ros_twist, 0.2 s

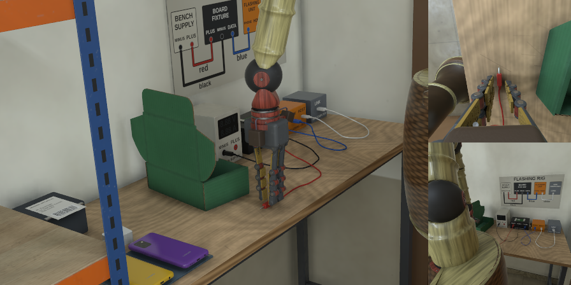R 323 380 31, 0 0 -100, 93 36 0, 24. Camera -880 1121 617, 85 -43 -31, -47 -88 -7

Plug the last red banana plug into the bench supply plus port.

twist: {linear: {x: 0.003, y: 0.000, z: -0.029}, angular: {x: 0.00, y: 0.00, z: 0.00}}
gripper: {position: 0.024}
